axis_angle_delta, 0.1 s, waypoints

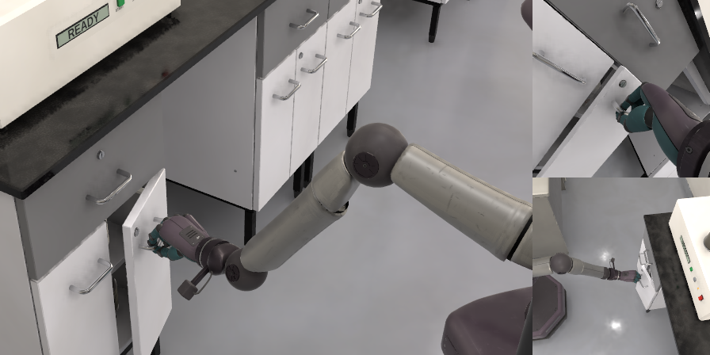R 593 542 498, 56 36 -74, 62 40 67, 0, tips 13 46 122, 17 53 125, 6 45 63, -10 42 56, -22 41 51. Camera -692 724 1650, 76 -24 -60, -28 -96 3

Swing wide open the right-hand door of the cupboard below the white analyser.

position: -0.5 -8.9 0.1; rotation: 0.00 0.01 1.00 18.5; gripper: 0.0; thumb: 0.6 2.8 -1.6; index: 0.7 -3.2 -2.0; middle: 0.0 0.0 0.0; ring: 0.0 0.0 0.0; little: 0.0 0.0 0.0
